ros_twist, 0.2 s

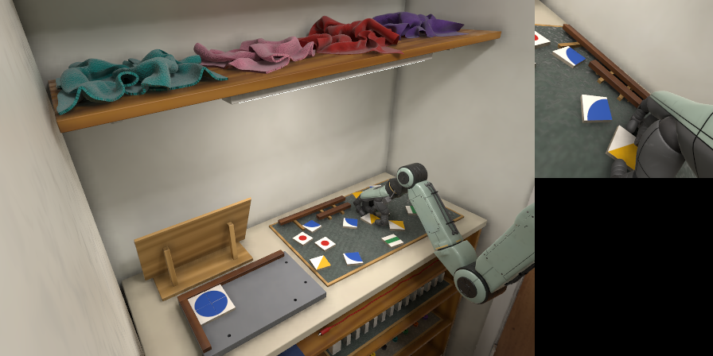R 609 18 7, 0 0 -100, 99 14 0, 30, tips 21 23 130, 22 90 131, 8 52 89, -14 48 80. Camera -152 783 769, 79 -38 -48, -46 -89 -6

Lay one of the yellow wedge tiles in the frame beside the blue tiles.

twist: {linear: {x: -0.001, y: 0.003, z: -0.020}, angular: {x: 0.00, y: 0.00, z: 0.00}}
gripper: {position: 0.019}
thumb: {thumb_x: -0.004, thumb_y: 0.002, thumb_z: 0.006}
index: {index_x: -0.001, index_y: -0.007, index_z: 0.003}
middle: {middle_x: 0.000, middle_y: 0.000, middle_z: 0.000}
ring: {ring_x: 0.000, ring_y: 0.000, ring_z: 0.000}
